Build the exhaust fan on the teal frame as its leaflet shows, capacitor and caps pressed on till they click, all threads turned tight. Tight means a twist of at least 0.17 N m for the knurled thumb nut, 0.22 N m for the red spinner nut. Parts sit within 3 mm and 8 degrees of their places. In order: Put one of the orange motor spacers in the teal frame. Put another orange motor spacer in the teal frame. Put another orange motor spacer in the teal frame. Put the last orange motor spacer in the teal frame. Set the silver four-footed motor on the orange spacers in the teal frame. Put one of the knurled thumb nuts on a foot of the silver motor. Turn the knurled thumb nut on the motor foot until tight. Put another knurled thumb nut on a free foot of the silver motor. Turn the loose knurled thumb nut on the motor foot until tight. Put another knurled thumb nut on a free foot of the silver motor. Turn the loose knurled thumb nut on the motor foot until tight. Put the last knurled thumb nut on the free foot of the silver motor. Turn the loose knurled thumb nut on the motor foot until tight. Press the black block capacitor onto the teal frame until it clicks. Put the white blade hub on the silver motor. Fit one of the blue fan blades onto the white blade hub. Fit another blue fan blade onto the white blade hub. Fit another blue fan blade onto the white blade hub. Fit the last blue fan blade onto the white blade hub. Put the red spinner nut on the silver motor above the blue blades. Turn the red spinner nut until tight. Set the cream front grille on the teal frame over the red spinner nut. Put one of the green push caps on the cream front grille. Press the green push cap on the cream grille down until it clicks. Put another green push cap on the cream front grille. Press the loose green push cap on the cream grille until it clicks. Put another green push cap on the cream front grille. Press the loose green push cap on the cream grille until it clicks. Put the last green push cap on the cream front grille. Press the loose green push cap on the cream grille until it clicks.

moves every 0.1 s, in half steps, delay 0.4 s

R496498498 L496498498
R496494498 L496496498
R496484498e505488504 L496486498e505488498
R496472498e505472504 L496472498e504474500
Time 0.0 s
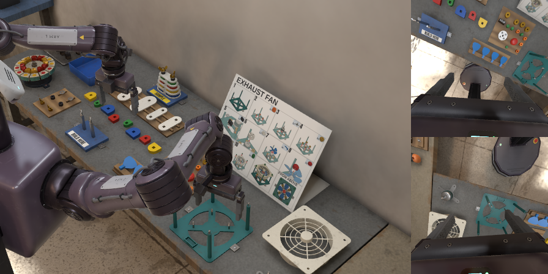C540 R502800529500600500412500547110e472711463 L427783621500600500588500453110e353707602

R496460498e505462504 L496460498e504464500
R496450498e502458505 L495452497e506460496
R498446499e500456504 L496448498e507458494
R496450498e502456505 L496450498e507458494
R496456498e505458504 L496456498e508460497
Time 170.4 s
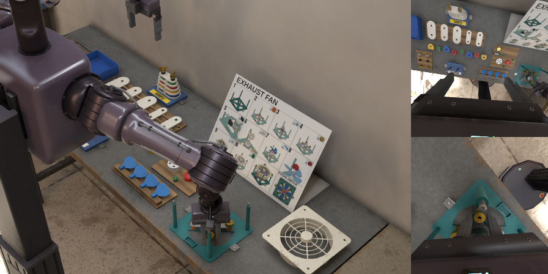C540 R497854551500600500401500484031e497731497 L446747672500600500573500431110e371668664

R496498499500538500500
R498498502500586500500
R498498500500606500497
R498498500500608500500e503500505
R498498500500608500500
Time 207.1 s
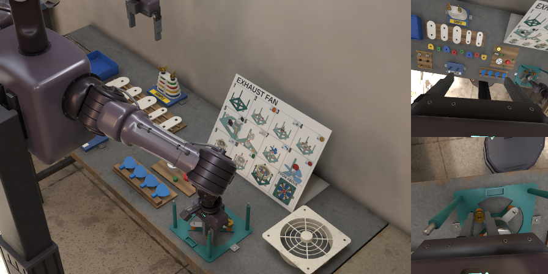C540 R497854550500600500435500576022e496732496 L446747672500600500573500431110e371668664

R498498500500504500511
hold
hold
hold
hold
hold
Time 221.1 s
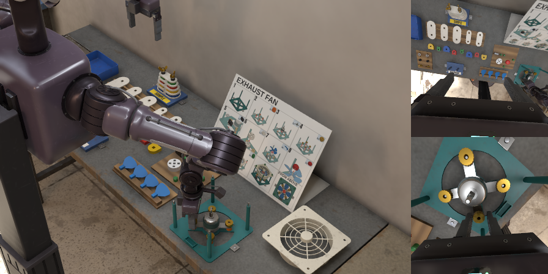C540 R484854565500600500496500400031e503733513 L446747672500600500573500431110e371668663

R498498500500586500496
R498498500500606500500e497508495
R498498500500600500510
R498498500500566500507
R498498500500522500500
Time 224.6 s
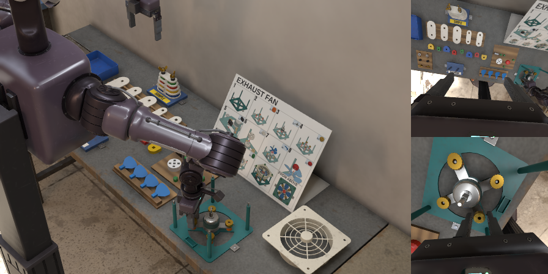C540 R484854565500600500475500403031e503734512 L446747672500600500573500431110e371668663

R498500500500538500500
R498500500500586500497e498508500
R498500500500606500500
R498500500500602500508
R498498500500568500500
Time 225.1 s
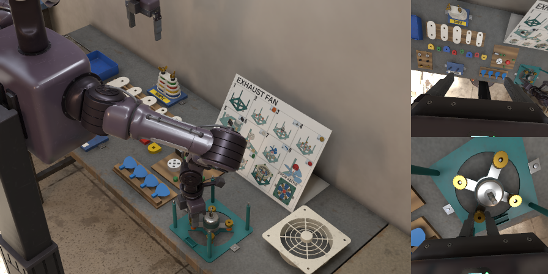C540 R484854565500600500530500405023e504732514 L446747672500600500573500431110e371668664

R498498500500522500500
R498498500500462500500
R496498499500414500500e507490516
R496498499500394500500
R498498500500398500490
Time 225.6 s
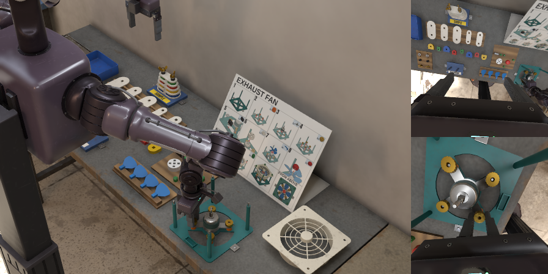C540 R484854565500600500455500411023e502734511 L446747672500600500573500431110e371668663

R498498500500434500500
R498500500500480498500
R496500499500538498500
R496498497500584500500e498506502
R496498499500604502497
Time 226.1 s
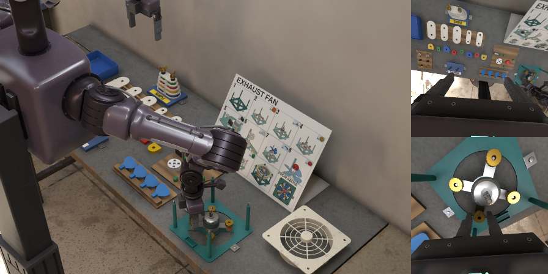C540 R484854565500600500530500405031e503732514 L446747672500600500573500431110e371668663

R496498499500602500508
R496498499500568500500
R496498499500522500500
R496498499500462500500
R498498500500414500500
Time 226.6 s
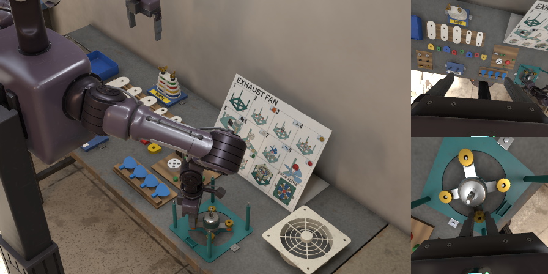C540 R484854565500600500473500404023e503733513 L446747672500600500573500431110e371668663

R498498500500394500500e507490517
R498500500500398500490
R500498502500434500500
R498498500500480500500
R496498499500538498500
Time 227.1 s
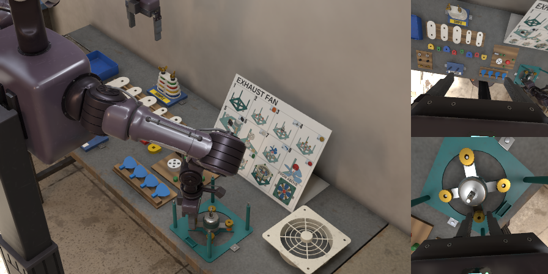C540 R483854565500600500495500400031e503733512 L446747672500600500573500431110e371668664

R496498499500586498497
R496498499500606500500e497508495
R496498499500602500508
R496498499500566500500
R496498499500528500500
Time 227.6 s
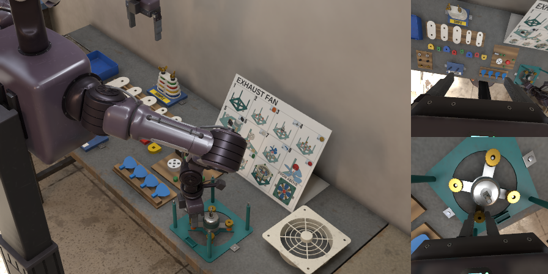C540 R484854565500600500513500401023e503732514 L446747672500600500573500431110e371668663

R496498499500508500500
hold
R498498500
hold
hold
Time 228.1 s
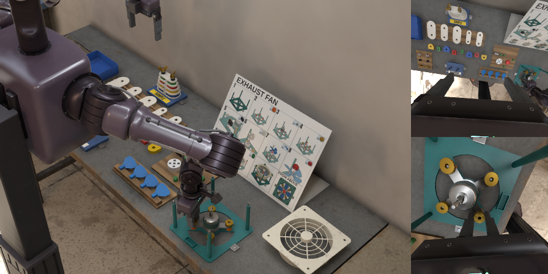C540 R484854565501600500453500412024e502734512 L446747672500600500573500431110e371667664

hold
R498498500500454500500
R498498500500408500500e507490516
R498498502500392500500
R498498502500398500490
R496498497500434500500
R496500497500480500500
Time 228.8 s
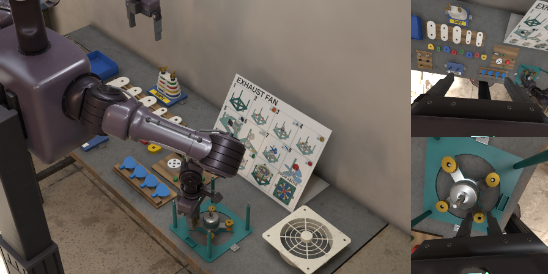C540 R484854565500600500466500406031e502734512 L446747672500600500573500431110e371668664

R498500500500538500500
R498500500500586500496e498506498
R498498500500606500500
R498498500500602500508
R498498498500568498500
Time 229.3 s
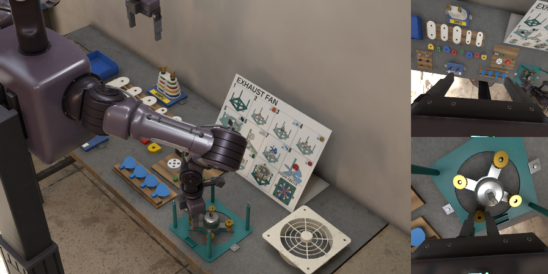C540 R483854565500600500534500406023e504732514 L446747672500600500573500431110e371668663

R498498498500522498500
R498498498500462500500
R498498500500414500500e507490516
R498498502500394500500
R498498502500398500490
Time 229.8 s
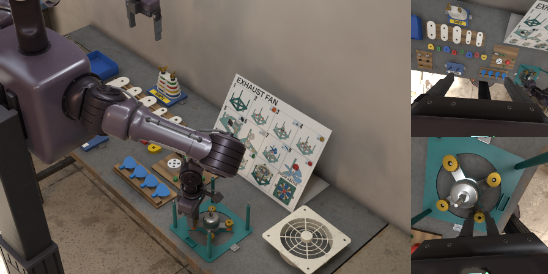C540 R483854565500600500456500410023e502734512 L446747672500600500573500431110e371668664

R498500500500432500500
R496500499500478498500
R496498499500538498500
R498498500500586500500e498506498
R498498500500606500500
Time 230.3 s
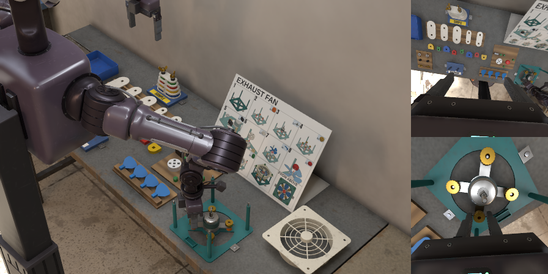C540 R484854565500600500524500403031e503732514 L446747672500600500573500431110e371668663

R498498500500602500508
R498498500500566500500
R498498500500520500500
R498498500500462500500
R498498500500416500500e507490516
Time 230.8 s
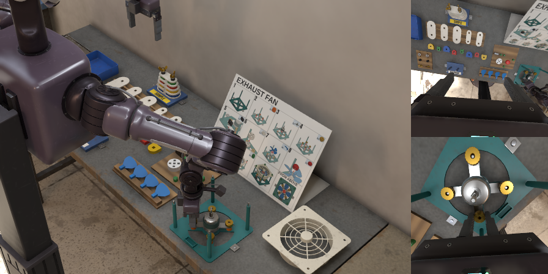C540 R484854565500600500483500402023e503733513 L446747672500600500573500431110e371668663

R496498499500396500500
R496498499500398498489
R498498500500432498500
R498498500500478500500
R498498500500538500500
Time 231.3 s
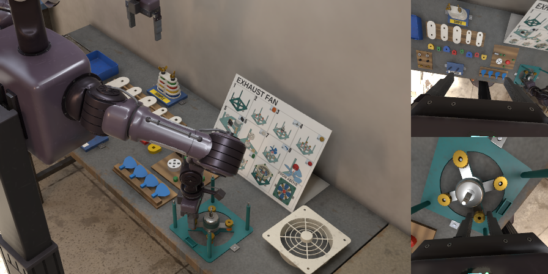C540 R484854565500600500485500401031e503733513 L446747672500600500573500431110e371668663

R498498500500586500500e499504496
R498498500500606500500
R498498500500602500508
R498498500500568500500
R498498500500522500500
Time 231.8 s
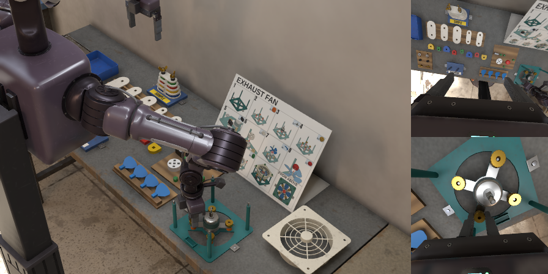C540 R484854565500600500523500403023e503733513 L446747672500600500573500431110e371668663

R498498500500462500500
R498498500500414500500e507490516
R496498499500394500500
R496498499500398500490
R496498499500434500500
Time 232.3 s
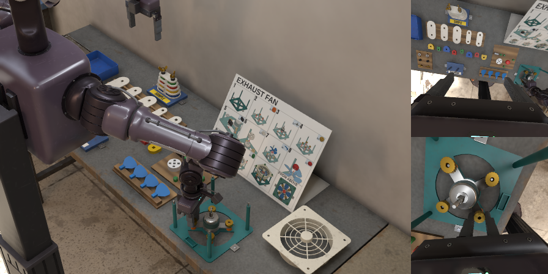C540 R484854565500600500455500411023e502734511 L446747672500600500573500431110e371668663

R498500500500480498500
R498500500500538498500
R496498499500584500500e498506498
R498498500500604500497
R498498500500602500508
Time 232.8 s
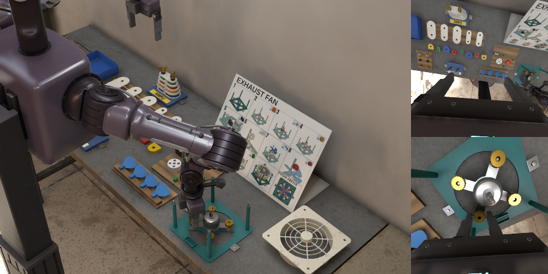C540 R484854565500600500533500406031e504732514 L446747672500600500573500431110e371668663

R498498500500568500500
R498498500500520500500
R498498500500462500500
R498498500500416500500e505492515
R496498499500396500500
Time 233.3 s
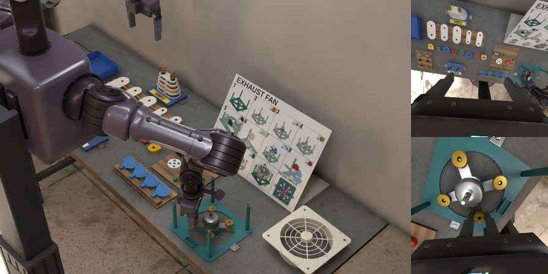C540 R484854565500600500465500406023e503734512 L446747672500600500573500431110e371668663

R496498499500398500490
R496498499500432500500
R498498500500478498500
R498498500500538500500e501500504
R498498500500586500500
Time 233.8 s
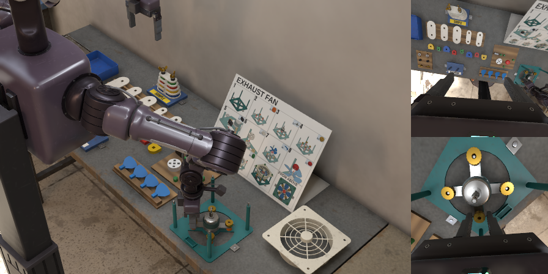C540 R484854565500600500505500400031e503733513 L446747672500600500573500431110e371668663

R498498500500606500500
R498498500500602500508
R498498498500566500500
R498498498500520500500
R498498500500462500500e506492511
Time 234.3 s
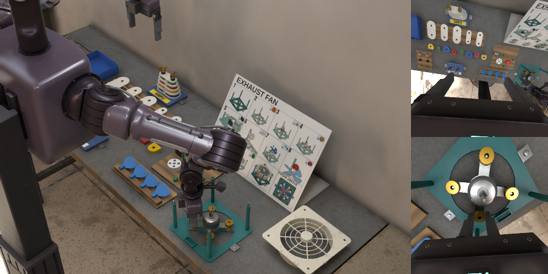C540 R484854565500600500503500400023e503733513 L446747672500600500573500431110e371668663

R498498500500414498500
R498498502500394498500
R496498499498398500489
R496498499500434500500
R498498500500480500500
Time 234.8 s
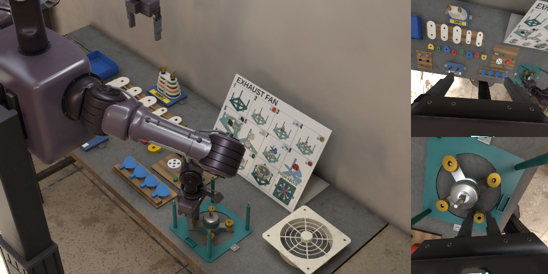C540 R484854565500600500467500406031e503734512 L446747672500600500573500431110e371668663

R498500498500538500500
R498500500500586500500e498506498
R498498500500606500500
R498498500500602500508
R498498500500566500500
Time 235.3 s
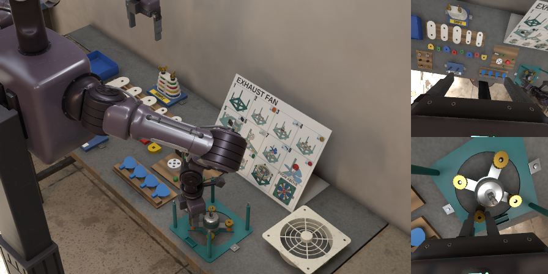C540 R484854565500600500534500406023e503732514 L446747672500600500573500431110e371668663

R498498500500530500500
hold
hold
hold
R496500499
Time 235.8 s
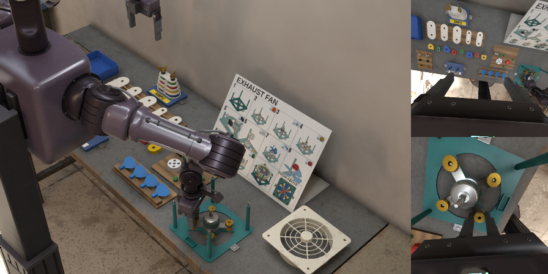C540 R484854565500600500456500410023e502734511 L446747672500600500573500431110e371668663

hold
hold
hold
R498498500500454498500e506492511
R498498500500408498500
R498498502500392500500
